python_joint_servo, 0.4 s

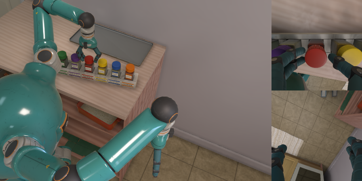R joints 158 72 -105 80 -56 105 128, 510 -252 1150, 0 0 -100, 0 100 0, 126, tips 0 -75 146, 12 74 147, -12 74 147. L joints 120 130 -67 142 -57 97 25, 261 359 996, 0 0 -100, 95 -30 0, 48, tips 0 33 145, 12 -32 147, -12 -32 147. Torso joints 384. Base. Camera 361 -663 1947, 10 64 -76, 99 -6 8
right.servo_j([2.761, 1.249, -1.836, 1.388, -0.972, 1.830, 2.241])
right.gripper.move(0.126)
right.move_thumb(0.000, -0.075, 0.146)
right.move_index(0.012, 0.074, 0.147)
right.move_middle(-0.012, 0.074, 0.147)
left.servo_j([2.086, 2.264, -1.167, 2.482, -0.996, 1.698, 0.443])
left.gripper.move(0.048)
left.move_thumb(0.000, 0.033, 0.145)
left.move_index(0.012, -0.032, 0.147)
left.move_middle(-0.012, -0.032, 0.147)
torso.move(0.384)
base.move(0.000, 0.000, 0.000)

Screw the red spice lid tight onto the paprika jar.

right.servo_j([2.762, 1.248, -1.836, 1.387, -0.971, 1.832, 2.241])
left.servo_j([2.012, 2.276, -1.108, 2.475, -0.986, 1.675, 0.982])
left.gripper.move(0.049)
left.move_thumb(0.000, 0.034, 0.146)
left.move_index(0.012, -0.033, 0.147)
